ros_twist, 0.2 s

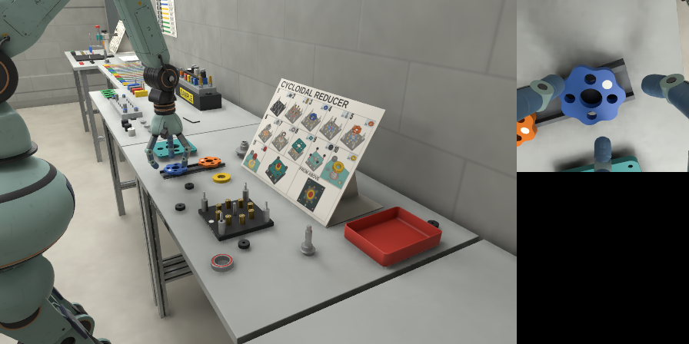R 412 28 846, 0 0 -100, -43 90 0, 78, tips 0 -47 146, 41 24 146, -41 23 147. Base. Camera -131 -946 1305, 62 67 -42, 73 -68 0

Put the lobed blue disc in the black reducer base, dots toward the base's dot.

twist: {linear: {x: 0.012, y: -0.018, z: -0.040}, angular: {x: 0.00, y: 0.00, z: 0.00}}
gripper: {position: 0.078}
thumb: {thumb_x: 0.000, thumb_y: 0.000, thumb_z: 0.000}
index: {index_x: 0.000, index_y: 0.000, index_z: 0.000}
middle: {middle_x: 0.000, middle_y: 0.000, middle_z: 0.000}
cmd_vel: {linear: {x: 0.000, y: 0.000}, angular: {z: 0.00}}
